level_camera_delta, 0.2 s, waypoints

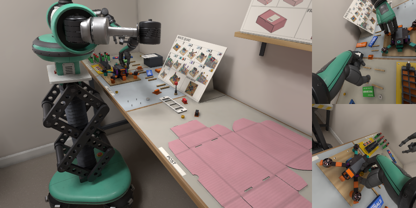R -199 399 1293, 1 100 0, -76 1 66, 22, tips 15 28 124, 24 65 125, 6 66 125, -10 40 66, -21 39 59. L -272 309 1552, 0 100 0, -92 0 39, 21, tips 15 -22 125, 15 -72 125, 6 -43 74, -10 -40 66, -22 -39 60. Base. Camera 494, 0 47 88, 100 1 0

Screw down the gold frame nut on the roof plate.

R498500499500449500499t500500500i500500500m500500500r500500500l500500500 L500500500500500500501t500500500i500500500m500500500r500500500l500500500 B500500500
